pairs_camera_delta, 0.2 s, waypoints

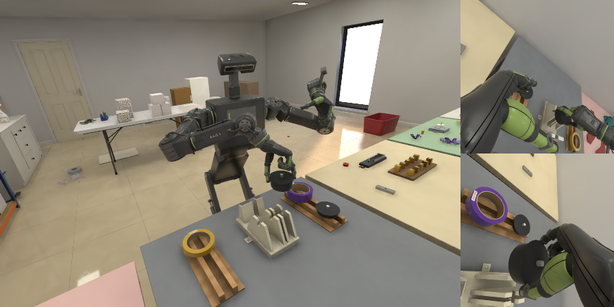R 177 82 759, 11 99 6, 99 -12 8, 52, tips 15 1 125, 16 92 126, 6 45 63, -10 42 56, -22 42 51. L 350 -161 898, -68 57 -47, -73 -54 40, 96, tips 15 12 123, 21 -106 124, 4 -106 125, -13 -107 122, -28 -104 102. Base. Camera 580, -7 -92 -39

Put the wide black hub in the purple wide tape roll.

R: position x=+36 y=-15 z=+36 rotation rx=+0.4 ry=-4.7 rz=-1.9 grip=-15 thumb thumb_x=+0 thumb_y=+14 thumb_z=+0 index index_x=+0 index_y=-14 index_z=+0 middle middle_x=+0 middle_y=+0 middle_z=+0 ring ring_x=+0 ring_y=+0 ring_z=+0 little little_x=+1 little_y=-1 little_z=+0 | L: position x=+0 y=+0 z=+0 rotation rx=+0.0 ry=+0.0 rz=-0.1 | base forward=+0 left=+0 turn_left=+0.0
